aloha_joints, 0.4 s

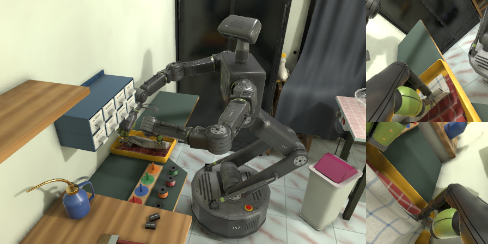R joints 85 -10 -93 47 83 -43 -19, 600 186 784, 30 -5 -95, 29 96 4, 0, tips 11 42 124, 24 50 126, 6 45 63, -10 43 56, -22 42 51. L joints 79 64 -84 95 128 -71 -87, 429 233 788, 9 -17 -98, 30 94 -14, 0, tips 15 -38 125, 16 -52 126, 6 -45 63, -10 -43 56, -22 -42 51. Torso joints 264. Base. Camera 352 1298 1574, -3 -85 -53, -100 3 0
[1.373, 1.108, -1.473, 1.662, 2.240, -1.239, -1.524, 0.00, 0.015, -0.038, 0.125, 0.016, -0.052, 0.126, 0.006, -0.045, 0.063, -0.010, -0.043, 0.056, -0.022, -0.042, 0.051, 1.488, -0.171, -1.618, 0.825, 1.441, -0.747, -0.329, 0.00, 0.011, 0.042, 0.124, 0.024, 0.050, 0.126, 0.006, 0.045, 0.063, -0.010, 0.043, 0.056, -0.022, 0.042, 0.051, 0.264, 0.000, 0.000, 0.000]

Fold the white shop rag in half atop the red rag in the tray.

[1.425, 1.104, -1.440, 1.722, 2.239, -1.258, -1.420, 0.00, 0.017, -0.057, 0.119, 0.019, -0.036, 0.119, 0.006, -0.045, 0.063, -0.010, -0.043, 0.056, -0.022, -0.041, 0.051, 1.546, -0.073, -1.598, 0.977, 1.429, -0.796, -0.264, 0.00, 0.016, 0.055, 0.119, 0.019, 0.035, 0.119, 0.006, 0.045, 0.063, -0.010, 0.043, 0.056, -0.021, 0.041, 0.052, 0.264, 0.000, 0.000, 0.000]
